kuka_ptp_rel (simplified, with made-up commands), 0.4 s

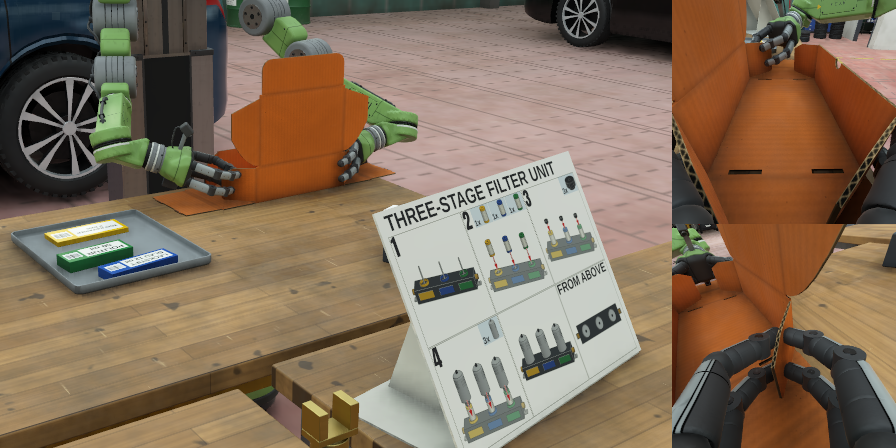R joints 25 -8 45 45 105 -106 31, 546 -152 48, 40 86 -32, 89 -45 -9, 0, tips 18 -8 147, 18 6 145, -18 6 144, -18 -8 147. L joints 20 5 39 28 119 -130 25, 494 99 40, 1 -98 -21, -100 -1 0, 126, tips 19 88 136, 18 -88 137, -18 -85 139, -18 90 136. Torso joints 692. Base. Camera 2145 -1054 602, -76 56 -33, 58 81 3

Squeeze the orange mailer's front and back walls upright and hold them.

R: PTP_REL {A1 0.02, A2 -0.09, A3 0.07, A4 0.04, A5 0.02, A6 -0.03, A7 0.01}
R: GRIP(5.2)
R: SET_thumb({thumb_x 0.1, thumb_y -6.0, thumb_z 0.7})
R: SET_index({index_x 0.0, index_y 5.8, index_z -0.4})
R: SET_middle({middle_x 0.0, middle_y 6.1, middle_z 0.8})
R: SET_ring({ring_x 0.0, ring_y -5.7, ring_z -0.8})
L: PTP_REL {A1 0.01, A2 -0.11, A3 0.08, A4 0.08, A5 0.03, A6 -0.03, A7 0.04}
L: SET_thumb({thumb_x 0.0, thumb_y 2.1, thumb_z -1.3})
L: SET_index({index_x 0.0, index_y -4.3, index_z -2.7})
L: SET_middle({middle_x 0.0, middle_y -5.8, middle_z -3.6})
L: SET_ring({ring_x 0.0, ring_y 5.5, ring_z -3.4})
